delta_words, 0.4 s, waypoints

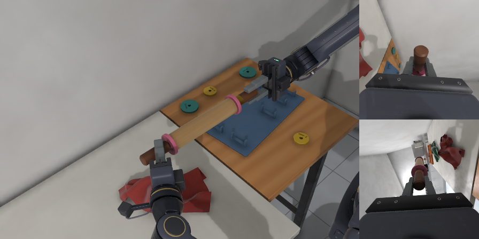R 142 656 734, -79 -1 -61, 9 99 -12, 27. L -93 653 553, -13 0 99, 0 -100 0, 27. Base. Camera 869, -5 71 70, 100 7 0

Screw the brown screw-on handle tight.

R away 1 tipnear 14 tipright 10 open 14 L up 1 tipaway 1 close 27 B500500500
